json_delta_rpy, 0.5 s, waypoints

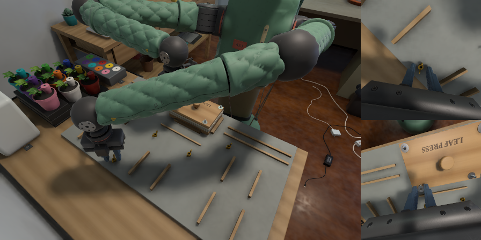R 589 -190 91, 0 0 -100, 19 98 0, 17. L 855 -298 37, 0 0 -100, -47 88 0, 28. Camera 1068 39 598, -60 -26 -75, -39 92 0

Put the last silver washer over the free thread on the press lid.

{"right": {"position": {"x": -0.4, "y": -0.8, "z": -13.8}, "grip": 0.14}, "left": {"position": {"x": -0.1, "y": -0.5, "z": -10.9}}}
